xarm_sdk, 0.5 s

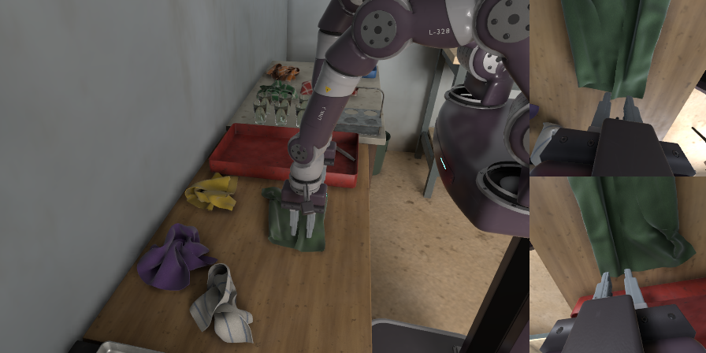R 413 -135 833, 0 0 -100, 100 4 0, 26. L 413 73 837, 1 0 -100, -100 -4 -1, 26. Base. Camera 319 734 1419, 22 -81 -55, -97 -26 -2
right.set_servo_cartesian([413.3, -135.2, 833.5, 179.8, 0.1, 92.2])
right.set_gripper_position(231)
left.set_servo_cartesian([413.3, 73.1, 836.5, -179.4, 0.0, -88.0])
left.set_gripper_position(233)
base.move(0.0, 0.0, 0.0)

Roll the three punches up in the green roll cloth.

right.set_servo_cartesian([412.8, -131.7, 809.9, 179.8, 0.1, 92.6])
right.set_gripper_position(232)
left.set_servo_cartesian([399.3, 70.4, 813.1, -179.9, -0.4, -88.3])
left.set_gripper_position(234)
base.move(0.1, 0.0, 0.0)
